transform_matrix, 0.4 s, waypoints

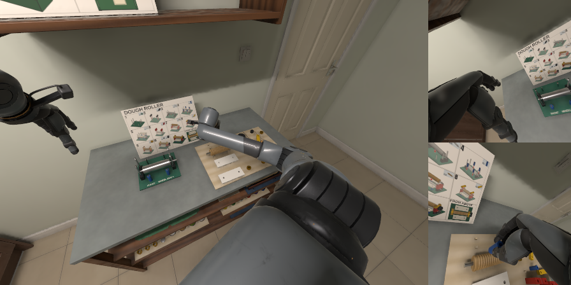R 568 -436 170, 0 0 -100, 59 -81 0, 7, tips 17 35 123, 25 60 124, 6 57 124, -14 43 56. L 604 58 431, 0 0 -100, -100 0 0, 96, tips 17 13 122, 29 -106 123, 6 -107 125, -18 -107 121. Base. Head -41 45. Camera 111 -54 713, 53 -46 -71, -66 -75 0
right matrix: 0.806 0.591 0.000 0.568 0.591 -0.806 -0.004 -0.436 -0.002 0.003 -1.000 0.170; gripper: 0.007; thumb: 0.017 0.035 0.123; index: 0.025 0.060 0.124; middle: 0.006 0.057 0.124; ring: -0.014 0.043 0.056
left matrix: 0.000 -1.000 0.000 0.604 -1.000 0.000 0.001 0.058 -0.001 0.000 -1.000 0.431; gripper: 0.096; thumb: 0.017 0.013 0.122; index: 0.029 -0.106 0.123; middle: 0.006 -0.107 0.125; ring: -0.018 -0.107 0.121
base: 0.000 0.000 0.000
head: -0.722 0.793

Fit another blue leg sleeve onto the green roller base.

right matrix: 0.594 0.805 0.002 0.643 0.805 -0.594 -0.001 -0.316 0.001 0.002 -1.000 0.184; gripper: 0.000; thumb: 0.018 0.053 0.117; index: 0.024 0.051 0.121; middle: 0.006 0.049 0.120; ring: -0.013 0.043 0.056
left matrix: 0.000 -1.000 0.000 0.604 -1.000 0.000 0.000 0.058 0.000 0.000 -1.000 0.430
head: -0.719 0.793
